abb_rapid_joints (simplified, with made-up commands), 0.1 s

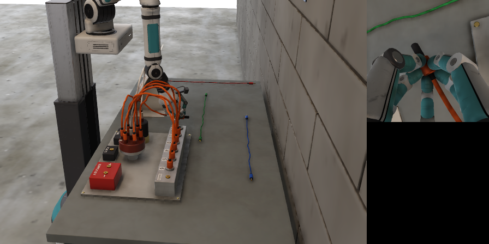R joints 37 52 126 119 26 4, 454 -175 63, 43 16 -89, -83 -31 -46, 19, tips 0 -18 146, 13 -4 146, 10 14 146, -11 14 146, -15 -5 146. Torso joints 867. Base. Camera 636 -1882 832, -9 90 -42, 100 10 0
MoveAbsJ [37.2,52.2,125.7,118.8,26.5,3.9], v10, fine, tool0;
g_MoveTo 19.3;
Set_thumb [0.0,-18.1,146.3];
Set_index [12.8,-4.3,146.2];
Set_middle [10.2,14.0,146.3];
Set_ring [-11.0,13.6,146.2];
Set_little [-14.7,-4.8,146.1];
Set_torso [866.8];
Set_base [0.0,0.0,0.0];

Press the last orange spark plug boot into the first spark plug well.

MoveAbsJ [35.7,45.8,128.1,112.5,21.7,11.8], v300, fine, tool0;
g_MoveTo 4.8;
Set_thumb [0.0,-13.1,144.1];
Set_index [5.7,-1.5,142.0];
Set_middle [5.3,7.9,142.0];
Set_ring [-6.3,7.5,142.3];
Set_little [-8.1,-3.1,142.6];
